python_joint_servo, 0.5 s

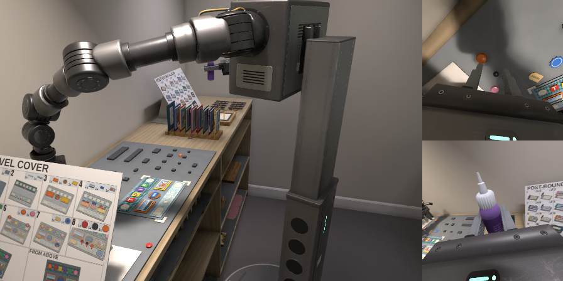R joints 42 72 -71 123 13 -13 -115, 555 -278 1215, 81 57 -14, 57 -82 1, 32. L joints 78 49 -121 51 -52 18 -109, 527 589 935, 0 -1 -100, -48 -88 1, 43. Torso joints 932. Base. Camera -383 982 1467, 54 -75 -38, -81 -59 0
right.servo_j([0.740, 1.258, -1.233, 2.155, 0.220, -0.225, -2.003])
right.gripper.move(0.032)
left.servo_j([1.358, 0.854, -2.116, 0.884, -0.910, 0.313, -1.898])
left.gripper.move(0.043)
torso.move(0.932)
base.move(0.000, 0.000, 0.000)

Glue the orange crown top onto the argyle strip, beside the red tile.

right.servo_j([0.741, 1.257, -1.232, 2.154, 0.219, -0.224, -2.003])
right.gripper.move(0.000)
left.servo_j([1.334, 0.774, -2.216, 0.663, -0.864, 0.478, -1.877])
